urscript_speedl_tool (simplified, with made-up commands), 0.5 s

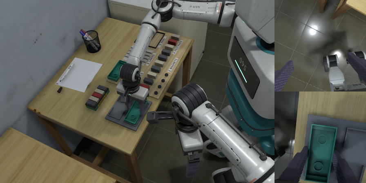R -110 1001 672, -1 100 0, -89 -1 46, 55. L 65 736 340, 0 100 0, -13 0 99, 128. Base. Camera 1036, -8 79 61, 99 10 0

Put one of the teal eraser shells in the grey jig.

right: speedl(in_tool([0.001, -0.001, -0.017, 0.03, 0.13, 0.00]), a=5)
right: rq_move(151)
left: speedl(in_tool([0.000, 0.000, 0.000, 0.00, 0.00, 0.00]), a=5)
left: rq_move(0)
set_base([0.000, 0.000, 0.000])
